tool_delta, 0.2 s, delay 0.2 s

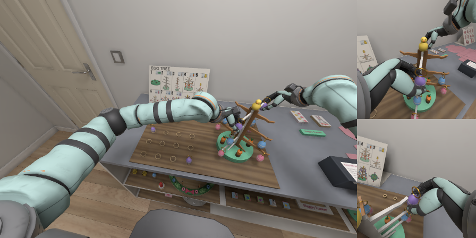R 374 333 413, -45 87 19, 41 2 91, 22, tips 12 21 104, 20 56 105, 5 56 105. L 221 340 302, 64 71 -30, -39 -4 -92, 22, tips 12 -20 104, 20 -55 105, 5 -56 105. Base. Head 10 41. Camera 583, -1 70 71, 100 1 0

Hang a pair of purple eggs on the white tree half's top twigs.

R500493509499500503485t500504499i500497499m500498500 L499499500500500500485t502495499i500502499m500501499 B500500500
